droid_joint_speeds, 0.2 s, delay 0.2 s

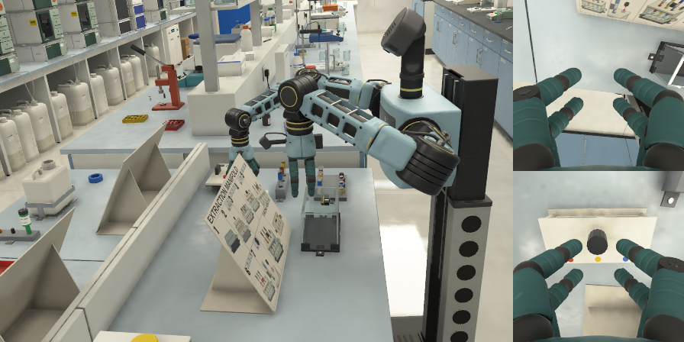R joints 103 31 -112 75 -75 78 43, 561 -179 112, 0 -1 -100, -100 3 0, 34, tips 19 -24 131, 19 26 131, -19 26 131, -19 -26 131. L joints 137 73 -107 111 -67 111 -50, 383 333 316, 0 -1 -100, 0 -100 1, 32, tips 19 23 131, 19 -25 131, -19 -25 131, -19 25 131. Torso joints 640. Base. Camera 428 1367 798, 5 -92 -39, -100 -2 -7

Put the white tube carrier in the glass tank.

[-0.03, 0.01, 0.05, 0.00, -0.04, 0.03, 0.01, 0.70, 0.000, 0.000, 0.000, 0.000, 0.000, 0.000, 0.000, 0.000, 0.000, 0.000, 0.000, 0.000, 0.00, 0.00, 0.00, 0.00, 0.00, 0.00, 0.00, 0.73, 0.000, 0.012, 0.007, 0.000, -0.010, 0.007, 0.000, -0.009, 0.007, 0.000, 0.010, 0.007, -0.001, 0.000, 0.000, 0.00]
